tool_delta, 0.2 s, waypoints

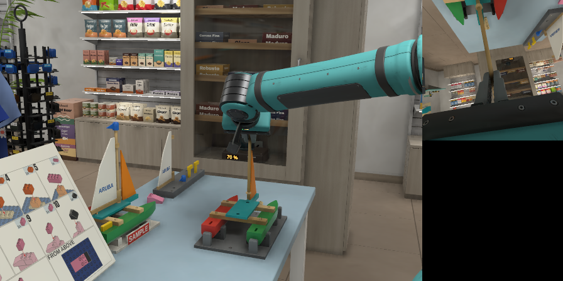R 103 251 1184, 16 57 80, -98 0 20, 6. Base. Camera 1258, 0 21 98, 100 -1 0

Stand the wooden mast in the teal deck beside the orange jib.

R501500501500500500494 B500500500
